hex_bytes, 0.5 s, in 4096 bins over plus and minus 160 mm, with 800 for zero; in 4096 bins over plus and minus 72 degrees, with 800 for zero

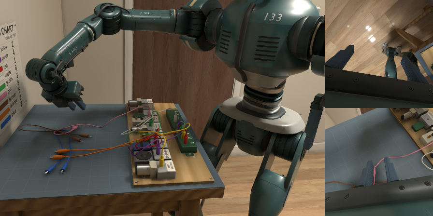R -266 353 852, 24 73 64, 97 -16 -17, 26. L 309 216 373, 0 100 0, -72 0 69, 110. Base. Camera 444, 2 37 93, 100 -5 0

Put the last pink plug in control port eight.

6F67488BA84582E8B8C37800800800800800800000800800800
